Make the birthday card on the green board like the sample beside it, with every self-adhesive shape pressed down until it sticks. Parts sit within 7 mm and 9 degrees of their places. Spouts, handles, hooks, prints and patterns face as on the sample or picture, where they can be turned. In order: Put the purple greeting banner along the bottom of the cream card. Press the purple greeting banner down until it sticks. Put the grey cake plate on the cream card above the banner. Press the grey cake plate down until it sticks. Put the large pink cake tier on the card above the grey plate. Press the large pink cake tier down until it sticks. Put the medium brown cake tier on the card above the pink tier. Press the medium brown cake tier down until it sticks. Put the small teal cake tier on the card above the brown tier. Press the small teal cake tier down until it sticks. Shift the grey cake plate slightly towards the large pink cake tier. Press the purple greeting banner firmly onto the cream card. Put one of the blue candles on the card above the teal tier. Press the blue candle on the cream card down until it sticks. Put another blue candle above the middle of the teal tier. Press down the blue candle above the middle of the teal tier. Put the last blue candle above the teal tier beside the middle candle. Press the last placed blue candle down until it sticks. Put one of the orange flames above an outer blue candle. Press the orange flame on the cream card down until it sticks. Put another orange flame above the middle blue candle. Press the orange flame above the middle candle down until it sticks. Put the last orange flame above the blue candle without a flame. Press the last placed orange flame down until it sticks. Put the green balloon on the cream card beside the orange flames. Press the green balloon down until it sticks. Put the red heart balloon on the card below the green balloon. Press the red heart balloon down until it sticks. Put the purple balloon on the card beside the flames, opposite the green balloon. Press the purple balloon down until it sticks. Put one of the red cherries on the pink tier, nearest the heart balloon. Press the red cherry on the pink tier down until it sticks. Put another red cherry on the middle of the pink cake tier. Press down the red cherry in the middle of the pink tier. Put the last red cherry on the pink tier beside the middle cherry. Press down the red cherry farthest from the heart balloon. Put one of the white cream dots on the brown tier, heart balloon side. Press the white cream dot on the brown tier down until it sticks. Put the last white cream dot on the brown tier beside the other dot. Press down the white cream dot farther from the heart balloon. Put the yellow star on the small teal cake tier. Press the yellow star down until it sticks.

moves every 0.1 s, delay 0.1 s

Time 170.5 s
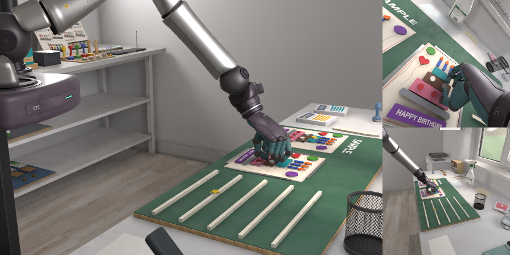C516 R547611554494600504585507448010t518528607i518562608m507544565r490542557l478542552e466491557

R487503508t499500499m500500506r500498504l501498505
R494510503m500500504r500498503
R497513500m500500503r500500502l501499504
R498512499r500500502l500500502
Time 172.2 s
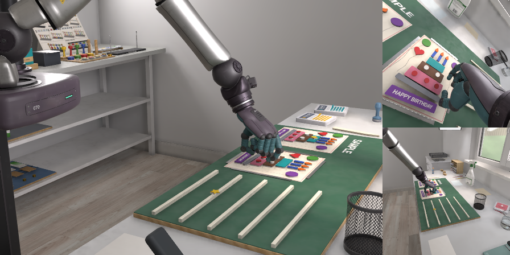C516 R537607548489599507584513448018t517526606i516574612m507543574r490540566l479539560e464483552

R460497441498501497500
R460498440498501497500
R459498440498502497500
R459499440497502496500e494512532
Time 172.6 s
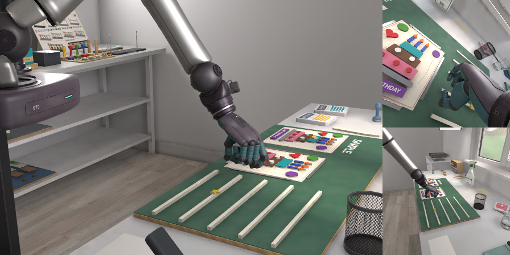C516 R526606530493600505584508447016t517525606i517569608m507543574r490540566l479539560e459478555

R460500442497502496500e498519532
R464502445497501496500e503526527
R469504452497501496500e506531524
R477509465498501496500e508534521
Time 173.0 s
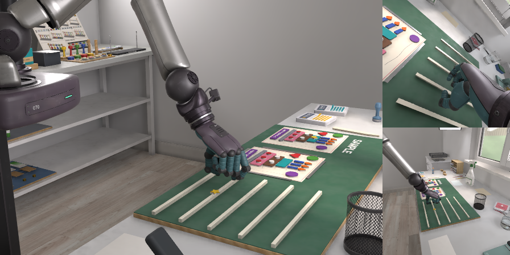C516 R513607510497600502583503445016t517525606i517569608m507543574r490540566l479539560e459485566

R484513477498501497500
R491513488
R495510494
R498506498
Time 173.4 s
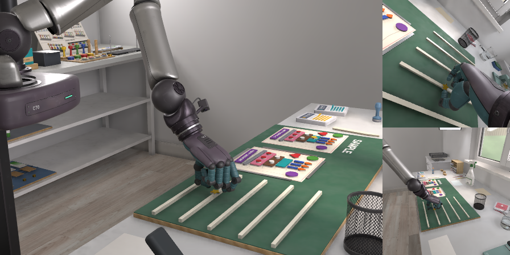C516 R509611504500600501583500444016t517525606i517569608m507543574r490540566l479539560e461492570

hold
hold
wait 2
R499499499t501503500i501495500
R500499498
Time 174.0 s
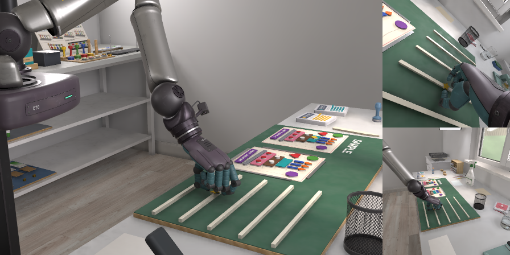C516 R509612504500600500583500444016t517525606i517569608m507543574r490540566l479539560e461495571

Ri501495500
Rt500502500i500495500
Rt500502500i500495500
Rt500503500i501495500
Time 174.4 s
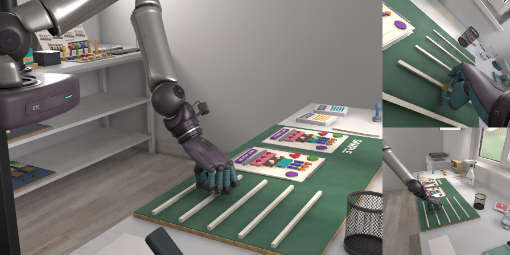C516 R509612504500600500583500444010t518529606i518563608m507543574r490540566l479539560e461495571

Rt500503500i501495500
Rt500500499i500498499
Rt500502498i500497497m500500498r500500498l500500498
Rt500503498i500496497m500500497r500500497l501500497
Rt501504499i501495498m500500497
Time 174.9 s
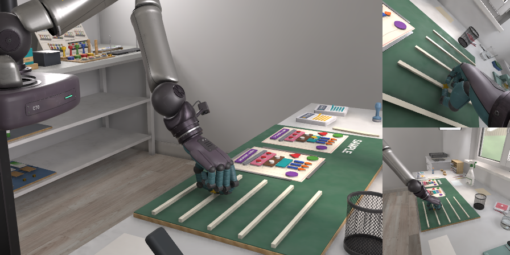C516 R509612504500600500583500444007t517530606i518560608m507543574r490540566l479539560e461495571

R499498500m500500497r500500497l501501497
R500493500m500500497r500500497
R504487504m500500497l500500498
R514484515t500503498m500500497r500500497l500500498
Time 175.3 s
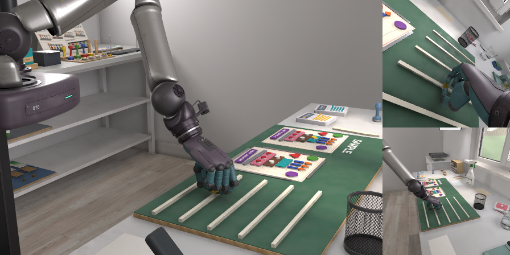C516 R509611504500600500583500444006t518531607i518560608m507544570r490540562l479540556e461494571

R525485527
R538490541t499502498i500496498m500500497r500501498l500501498
R546494549500501500500t499501498i500497498m500501499l500501499
R551497554r499501500l500500501
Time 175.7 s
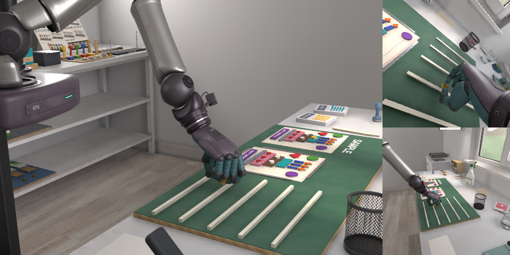C516 R517607512500600500583500444006t518531607i518560609m507544566r490541559l479540553e458487569

R552497555m500500502r499501501
R553498556t500501499i501496498e508501485
R553498556e511508487
R552499557e514515489
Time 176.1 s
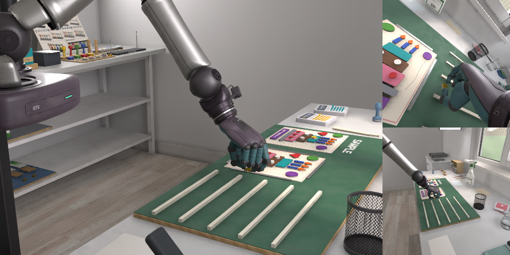C516 R534606529500600500582500443006t518531606i518560608m507544568r490541560l478540554e460485563

R551500556e517519485
R547502551500501499500e518524487
R542505544e517529492
R530509532e514529498
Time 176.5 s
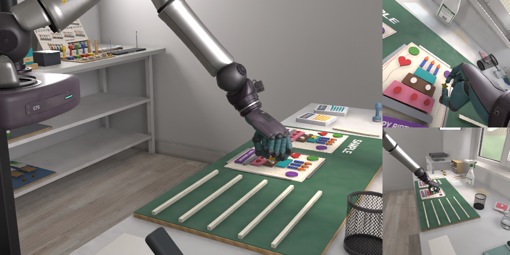C516 R550607547500600500582500443006t518531606i518560608m507544568r490542560l478540554e465492559

R519513520e511527501
R509513511e507520502
R503510505e504513502
Re502507502
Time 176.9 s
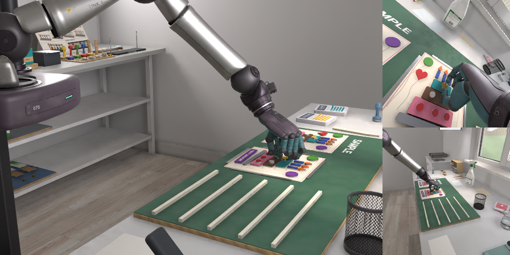C516 R557610553500600500582500443006t518531606i518560608m507544568r490542560l478540554e468498560

hold
hold
hold
R499501499
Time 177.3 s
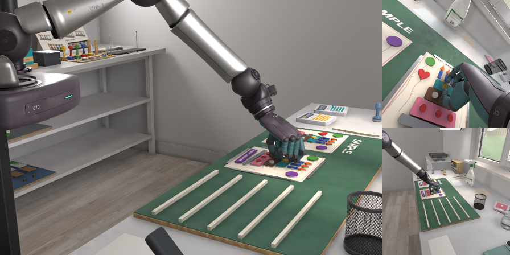C516 R557612554501600500582499443006t518531606i518560608m507544568r490542560l478540554e468499560

R498502498
hold
Rt499502499
Rm500500499
Rt499503499i500495498r500500499l500500499
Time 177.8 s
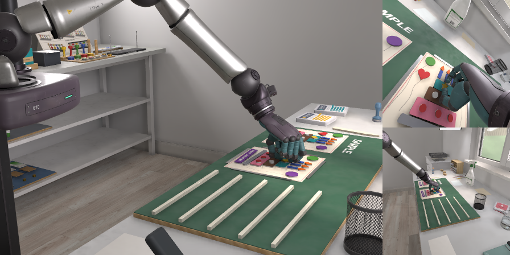C516 R557612554501600500582499443007t518531606i518560608m507544568r490542560l478540554e468499560

Ri501495498m500501498r500501498l500501498
Rm500501498
Ri501496499m500500499
Rt500501499i500499499m500499501r500499501l500499501
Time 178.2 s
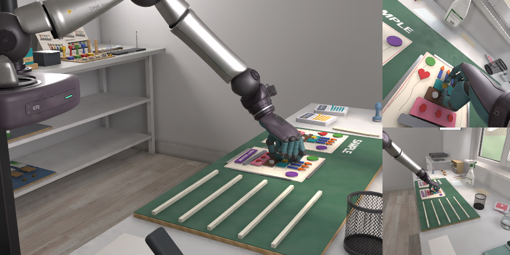C516 R557612554501600500582499443007t518531607i518560608m507545566r490542558l478541553e468499560

R498499499500500501500t500499500i500501500l500499501
R499496498503500504500t500496500i499503500
R498492499505501507500t499494501i499505500
R491490506507500510500t499494500i499509500m500500503r500500502l501499502e507489466
R483491513507500510500i499507500m500500505r500499504l501498503
